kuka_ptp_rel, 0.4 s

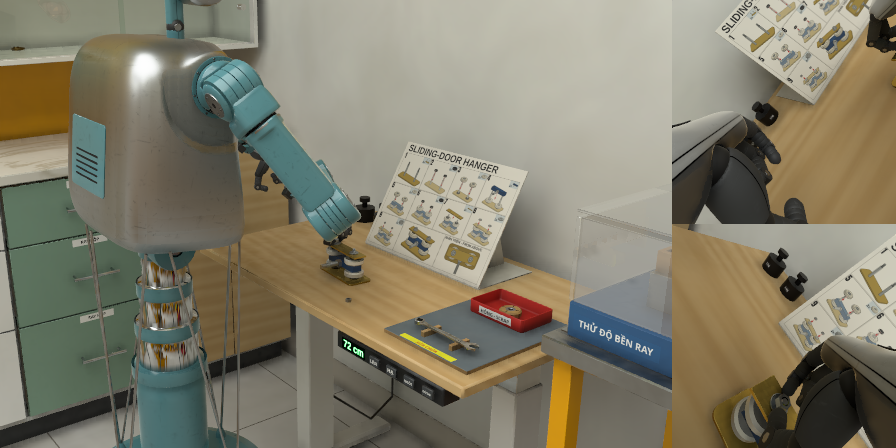R joints 35 29 -64 108 10 -70 50, 432 -74 66, 0 -1 -100, 95 31 -1, 8, tips 18 31 106, 18 64 108, 6 43 73. L joints 55 59 -78 125 29 -59 57, 427 194 142, 0 0 -100, -94 34 0, 27, tips 16 -18 106, 17 -76 107, 6 -44 74. Torso joints 323. Base. Camera -743 -1645 749, 57 76 -31, 80 -60 0

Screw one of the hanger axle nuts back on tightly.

R: PTP_REL {A1 16.36, A2 5.97, A3 -12.55, A4 -10.08, A5 43.72, A6 22.21, A7 -53.36}
R: GRIP(8.5)
R: SET_middle({middle_x 0.0, middle_y -0.2, middle_z 1.0})
